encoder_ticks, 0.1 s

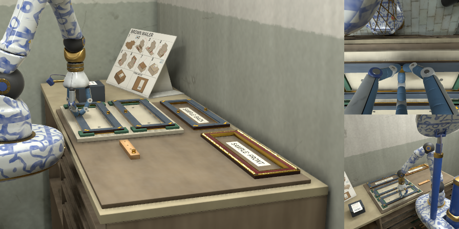R joints 11 18 58 132 -24 41 5, 302 216 59, 0 0 -100, 51 86 0, 7, tips 0 -10 146, 10 6 146, -11 6 146. Torso joints 518. Base. Camera 43 -1785 554, 28 93 -25, 96 -29 0
2171,2254,2713,3546,1778,2514,2106,7,0,-10,146,10,6,146,-11,6,146,518,0,0,2048

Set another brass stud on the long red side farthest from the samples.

2170,2256,2709,3548,1774,2511,2107,0,0,1,140,-6,-2,136,4,-2,137,518,0,0,2048
